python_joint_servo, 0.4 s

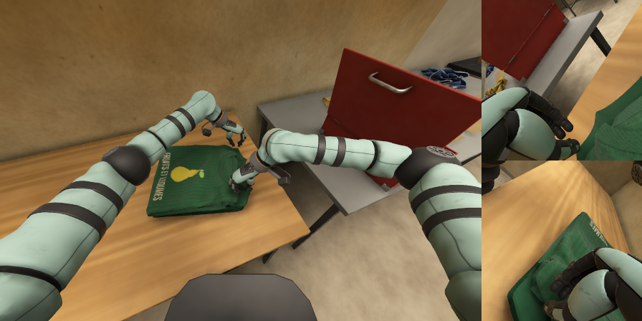R joints 75 45 -71 107 109 -62 -9, 411 -5 97, 0 -2 -100, -12 99 -2, 11, tips 12 28 104, 18 51 105, 3 52 105. L joints 77 22 -47 45 115 -81 -33, 622 19 98, 1 -2 -100, -12 99 -2, 10, tips 13 -28 104, 17 -51 105, 3 -52 105. Torso joints 235. Base. Head 0 42. Camera 148 0 556, 64 0 -76, 0 -100 0
right.servo_j([1.310, 0.791, -1.234, 1.874, 1.899, -1.090, -0.154])
right.gripper.move(0.011)
right.move_thumb(0.012, 0.028, 0.104)
right.move_index(0.018, 0.051, 0.105)
right.move_middle(0.003, 0.052, 0.105)
left.servo_j([1.352, 0.376, -0.826, 0.780, 2.005, -1.422, -0.577])
left.gripper.move(0.010)
left.move_thumb(0.013, -0.028, 0.104)
left.move_index(0.017, -0.051, 0.105)
left.move_middle(0.003, -0.052, 0.105)
torso.move(0.235)
base.move(0.000, 0.000, 0.000)
head.move(0.001, 0.733)

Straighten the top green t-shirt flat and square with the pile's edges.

right.servo_j([1.315, 0.729, -1.244, 1.845, 1.858, -1.069, -0.126])
right.move_thumb(0.012, 0.027, 0.104)
left.servo_j([1.315, 0.430, -0.823, 0.849, 2.007, -1.444, -0.558])
left.gripper.move(0.011)
left.move_thumb(0.012, -0.027, 0.105)
head.move(0.000, 0.731)
